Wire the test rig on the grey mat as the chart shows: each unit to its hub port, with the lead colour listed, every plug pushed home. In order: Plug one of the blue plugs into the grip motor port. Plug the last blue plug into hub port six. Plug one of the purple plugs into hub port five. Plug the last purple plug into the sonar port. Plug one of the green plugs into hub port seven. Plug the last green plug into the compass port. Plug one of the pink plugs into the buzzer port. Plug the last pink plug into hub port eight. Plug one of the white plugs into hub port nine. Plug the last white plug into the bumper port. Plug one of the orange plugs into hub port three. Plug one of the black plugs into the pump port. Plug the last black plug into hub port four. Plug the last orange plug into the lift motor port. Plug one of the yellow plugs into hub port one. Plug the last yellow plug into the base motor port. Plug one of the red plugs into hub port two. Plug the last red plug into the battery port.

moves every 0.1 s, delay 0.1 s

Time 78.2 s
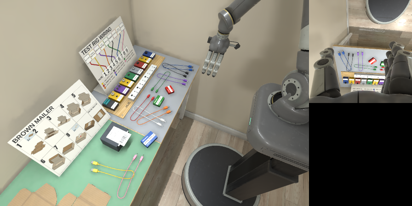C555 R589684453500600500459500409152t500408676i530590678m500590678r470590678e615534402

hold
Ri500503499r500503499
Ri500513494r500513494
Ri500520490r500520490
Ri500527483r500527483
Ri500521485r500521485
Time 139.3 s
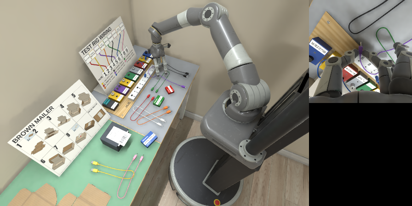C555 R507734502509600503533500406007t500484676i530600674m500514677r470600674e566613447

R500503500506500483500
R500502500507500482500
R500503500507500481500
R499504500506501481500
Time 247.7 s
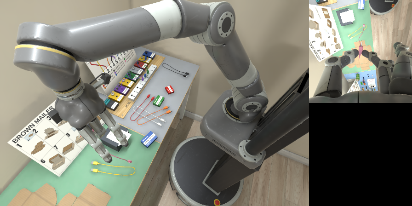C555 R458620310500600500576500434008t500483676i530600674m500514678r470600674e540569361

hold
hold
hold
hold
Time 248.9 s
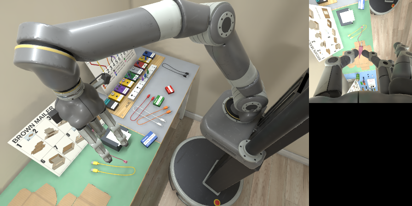C555 R458620310500600500576500434008t500483676i530600674m500514678r470600674e540569361

hold
hold
hold
hold
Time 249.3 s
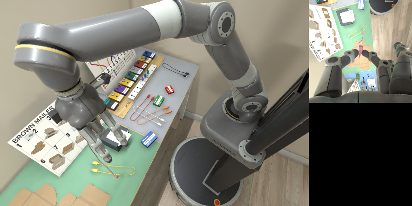C555 R458620310500600500576500434008t500483676i530600674m500514678r470600674e540569361

hold
hold
hold
hold
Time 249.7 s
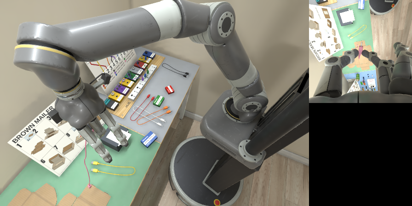C555 R458620310500600500576500434008t500483676i530600674m500514678r470600674e540569361

hold
hold
hold
hold
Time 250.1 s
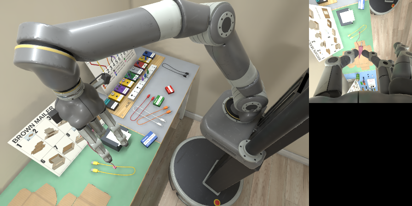C555 R458620310500600500576500434008t500483676i530600674m500514678r470600674e540569361

hold
hold
hold
hold
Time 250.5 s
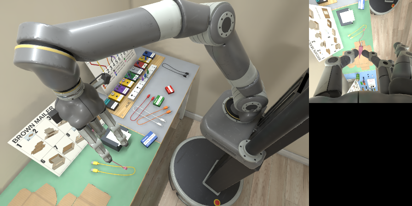C555 R458620310500600500576500434008t500483676i530600674m500514678r470600674e540569361

hold
hold
hold
hold
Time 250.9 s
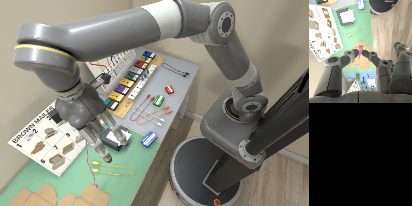C555 R458620310500600500576500434008t500483676i530600674m500514678r470600674e540569361

hold
hold
hold
hold
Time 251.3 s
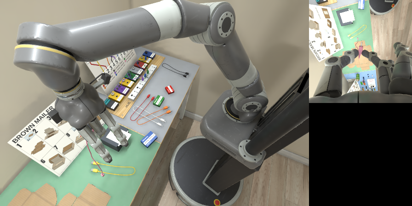C555 R458620310500600500576500434008t500483676i530600674m500514678r470600674e540569361

hold
hold
hold
hold
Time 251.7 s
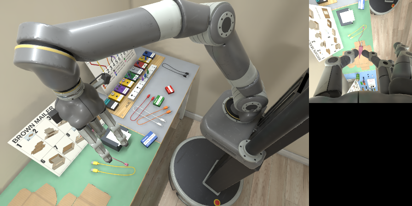C555 R458620310500600500576500434008t500483676i530600674m500514678r470600674e540569361

hold
hold
hold
hold
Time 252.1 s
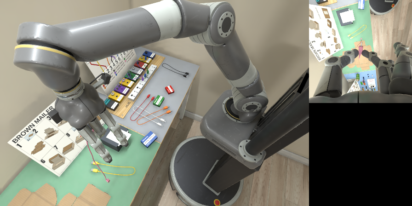C555 R458620310500600500576500434008t500483676i530600674m500514678r470600674e540569361

hold
hold
hold
hold
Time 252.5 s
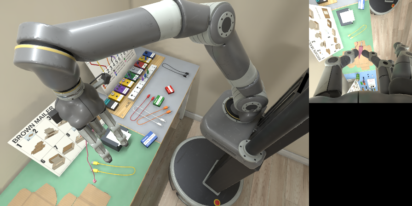C555 R458620310500600500576500434008t500483676i530600674m500514678r470600674e540569361

hold
hold
hold
hold
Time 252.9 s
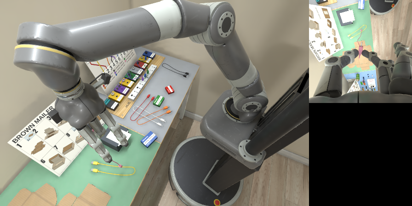C555 R458620310500600500576500434008t500483676i530600674m500514678r470600674e540569361

hold
hold
hold
hold
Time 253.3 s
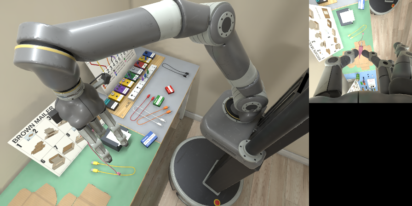C555 R458620310500600500576500434008t500483676i530600674m500514678r470600674e540569361

hold
hold
hold
hold
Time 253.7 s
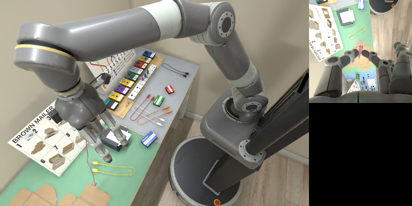C555 R458620310500600500576500434008t500483676i530600674m500514678r470600674e540569361

hold
hold
hold
hold
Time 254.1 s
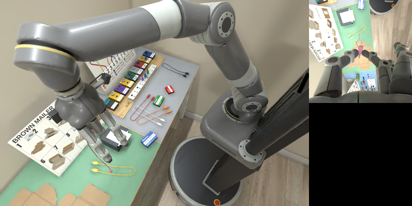C555 R458620310500600500576500434008t500483676i530600674m500514678r470600674e540569361

hold
hold
hold
hold
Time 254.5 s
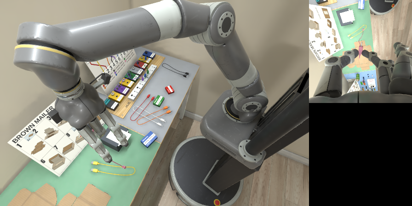C555 R458620310500600500576500434008t500483676i530600674m500514678r470600674e540569361

hold
hold
hold
hold
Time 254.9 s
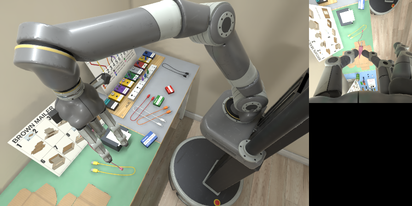C555 R458620310500600500576500434008t500483676i530600674m500514678r470600674e540569361

hold
hold
hold
hold
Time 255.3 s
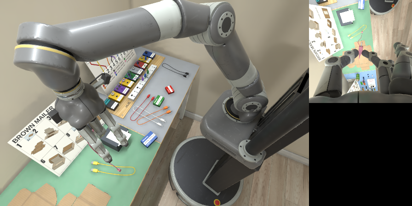C555 R458620310500600500576500434008t500483676i530600674m500514678r470600674e540569361

hold
hold
hold
hold
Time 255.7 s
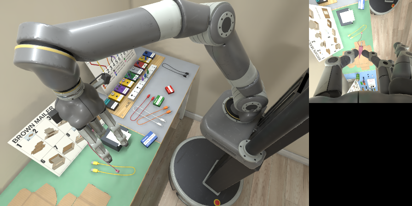C555 R458620310500600500576500434008t500483676i530600674m500514678r470600674e540569361

hold
hold
hold
hold
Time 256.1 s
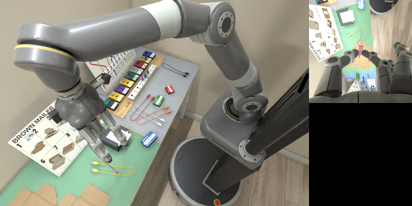C555 R458620310500600500576500434008t500483676i530600674m500514678r470600674e540569361

hold
hold
hold
hold
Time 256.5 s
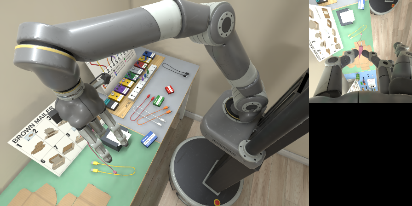C555 R458620310500600500576500434008t500483676i530600674m500514678r470600674e540569361

hold
hold
hold
hold
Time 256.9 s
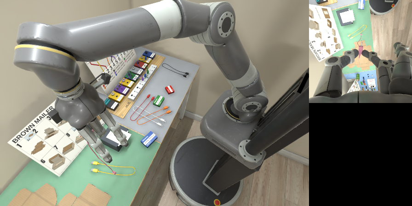C555 R458620310500600500576500434008t500483676i530600674m500514678r470600674e540569361

hold
hold
hold
hold
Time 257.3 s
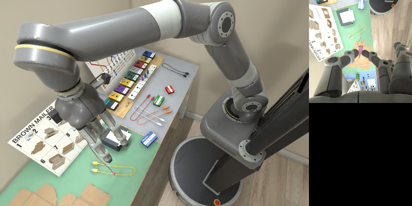C555 R458620310500600500576500434008t500483676i530600674m500514678r470600674e540569361

hold
hold
hold
hold
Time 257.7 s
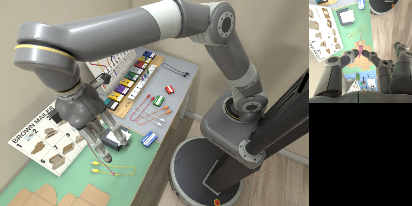C555 R458620310500600500576500434008t500483676i530600674m500514678r470600674e540569361

Rm500494498
hold
hold
hold
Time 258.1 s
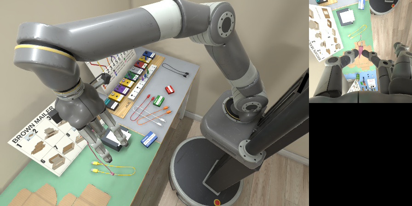C555 R458620310500600500576500434008t500483676i530600674m500514678r470600674e540569361

hold
hold
hold
hold
hold
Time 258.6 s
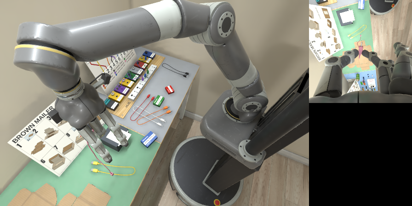C555 R458620310500600500576500434008t500483676i530600674m500514678r470600674e540569361

R503500504500501500500
R507500508
R510499511499502500500
R511498512499502500500e511492512
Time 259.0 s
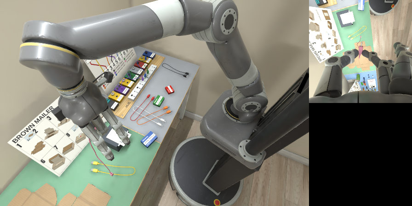C555 R460620313500600500574500433008t500483676i530600674m500514678r470600674e543567364

R511499513500502499500e511493512
R510499515500503500500
R515499521500504500500
R521498529500505500500
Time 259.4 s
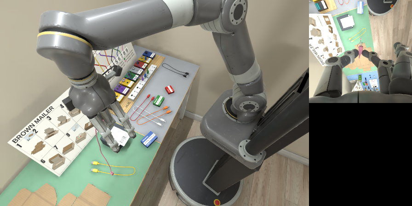C555 R465620320500600500571500430008t500483676i530600674m500514678r470600674e551562369

R525498537500507500500
R527498541500508499500
R526498542500508499500
R524498544500508499500
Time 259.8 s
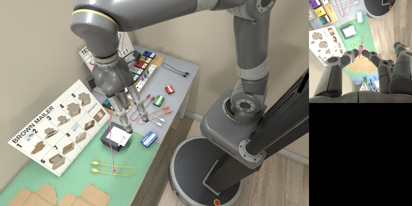C555 R476620338499600500563500422008t500483676i530600674m500514678r470600674e569554372

R525498549500509499500
R527499553500510499500
R528499556501511499500
R528498559501511499500
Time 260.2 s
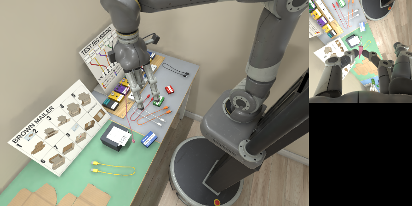C555 R488619361500600499550500413008t500483676i530600674m500514678r470600674e587550365

R527499561500512499500
R527500562500512499500
R527500562501512499500
R527499561501512499500
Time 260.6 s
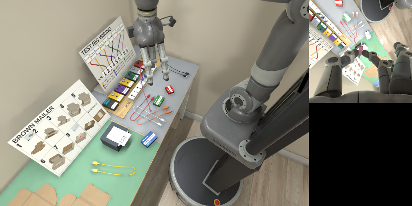C555 R499619388500600499533499406008t500483676i530600674m500514678r470600674e594549359

R528500561501512499500
R528501562501512499500
R529502561501512499500
R530502559501512499500
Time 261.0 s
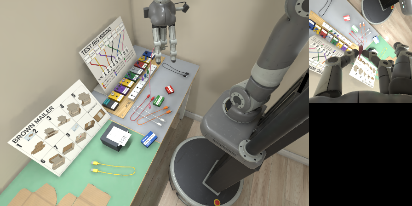C555 R512619415500600499515499401008t500483676i530600674m500514678r470600674e594549361

R532502558501511500500
R534502558501511500500
R535503557500511499500
R536504556500511499500
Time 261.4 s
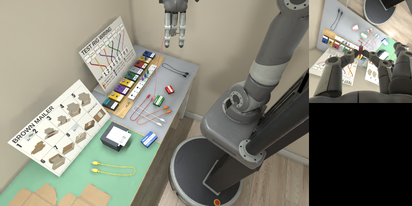C555 R526620441500600499498499400008t500483676i530600674m500514678r470600674e593549369

R538505554501510500500
R539505553501509500500
R539504550501509500500
R537505547501509499500
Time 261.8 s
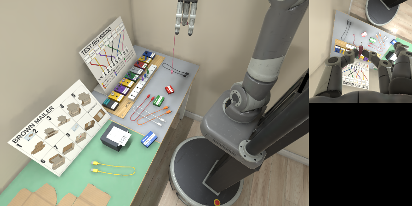C555 R543623465500600499483499401008t500483676i530600674m500514678r470600674e592551380

R534505542501508499500e505506525
R533505538501506500500e510506526
R534505537501506500500e513507526
R533505536501506500500e514508527
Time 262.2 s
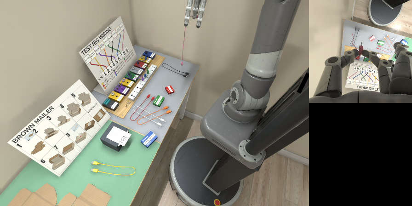C555 R558625483500600499473499404008t500483676i530600674m500514678r470600674e595554392

R529505532501505500500e514509524
R525504526501504500500e513508520
R518503519501503500500e510507515
R513502514501502500500e508505511
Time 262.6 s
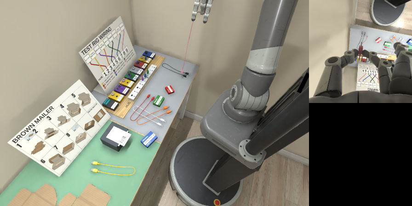C555 R569627495500600499467499406008t500483676i530600674m500514678r470600674e601558402

R511502511e507504510
R511502511500501500500e507504509
R510502509500502499500e506504508
R507501507e504503505
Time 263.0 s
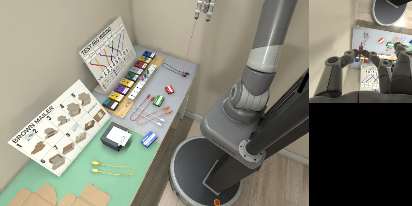C555 R574628500500600499464499407008t500483676i530600674m500514678r470600674e604559407

R504501503
hold
hold
hold
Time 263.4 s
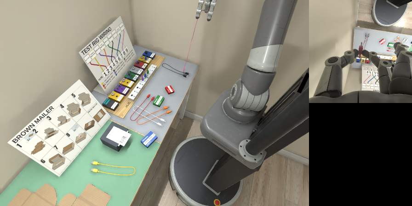C555 R575628501501600499464500407008t500483676i530600674m500514678r470600674e604560407

hold
hold
hold
hold
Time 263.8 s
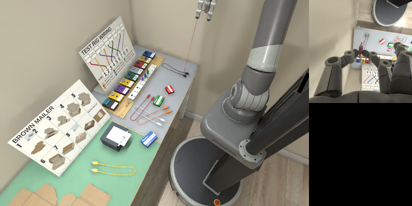C555 R575628501501600500464500407008t500483676i530600674m500514678r470600674e604560407

hold
hold
hold
hold
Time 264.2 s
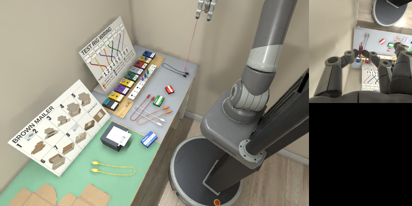C555 R575628501501600500464500407008t500483676i530600674m500514678r470600674e604560407

hold
hold
hold
hold
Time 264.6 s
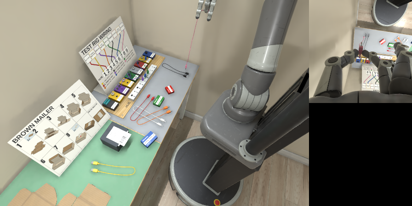C555 R575628501501600500464500407008t500483676i530600674m500514678r470600674e604560407

hold
hold
hold
hold
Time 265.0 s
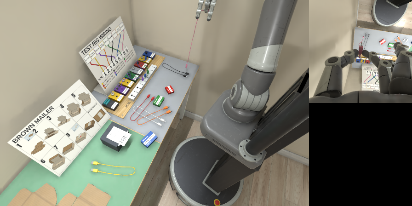C555 R575628501501600500464500407008t500483676i530600674m500514678r470600674e604560407

hold
hold
hold
hold
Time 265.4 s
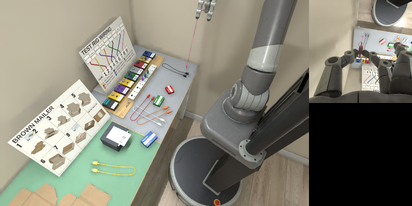C555 R575628501501600500464500407008t500483676i530600674m500514678r470600674e604560407

hold
hold
hold
hold
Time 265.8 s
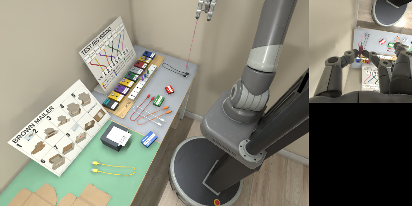C555 R575628501501600500464500407008t500483676i530600674m500514678r470600674e604560407

hold
hold
hold
hold
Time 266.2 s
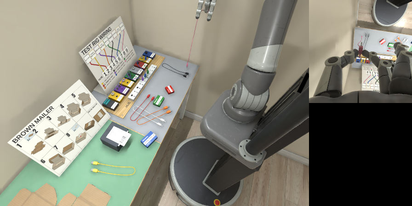C555 R575628501501600500464500407008t500483676i530600674m500514678r470600674e604560407

hold
hold
hold
hold
